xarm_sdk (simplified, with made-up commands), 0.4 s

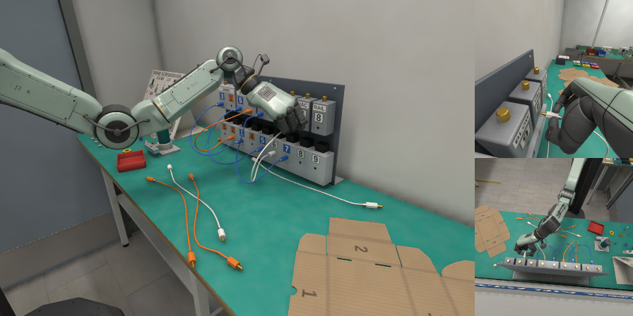R 871 27 929, 48 15 -86, 30 -95 0, 1, tips 22 41 128, 24 69 131, 8 54 77, -14 52 68. Base. Camera 547 -690 1194, 19 89 -41, 97 -23 -5
arm.set_servo_cartesian([871.3, 27.4, 929.3, -179.9, -30.1, 17.6])
arm.set_gripper_position(9)
arm.move_thumb(22.3, 41.2, 128.3)
arm.move_index(24.4, 69.3, 130.5)
arm.move_middle(7.8, 53.8, 76.7)
arm.move_ring(-13.6, 51.8, 68.0)
base.move(0.0, 0.0, 0.0)

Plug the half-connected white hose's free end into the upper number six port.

arm.set_servo_cartesian([878.2, 31.8, 929.2, -180.0, -30.1, 17.5])
arm.set_gripper_position(1)
arm.move_thumb(22.3, 48.2, 126.2)
arm.move_index(25.4, 62.3, 127.5)
arm.move_middle(7.8, 54.5, 76.0)
arm.move_ring(-13.6, 51.8, 67.0)
